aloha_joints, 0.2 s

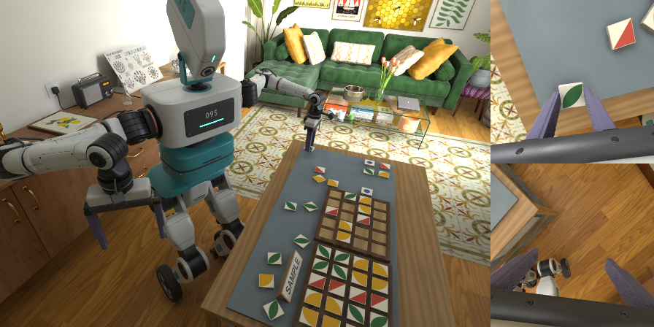R joints 127 81 -106 116 -76 105 -119, 350 -390 241, 0 0 -100, -42 -91 0, 128. L joints 99 128 -106 116 -99 85 9, 169 572 60, 1 0 -100, 34 -94 0, 44. Torso joints 275. Base. Camera 905 -510 818, -62 55 -57, 65 76 2
[1.736, 2.234, -1.843, 2.029, -1.725, 1.484, 0.163, 0.35, 2.214, 1.421, -1.857, 2.031, -1.325, 1.838, -2.076, 1.00, 0.275, 0.000, 0.000, 0.000]

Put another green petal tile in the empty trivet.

[1.735, 2.141, -1.823, 2.058, -1.703, 1.508, 0.291, 0.32, 2.213, 1.421, -1.857, 2.031, -1.326, 1.837, -2.076, 1.00, 0.275, 0.000, 0.000, 0.000]
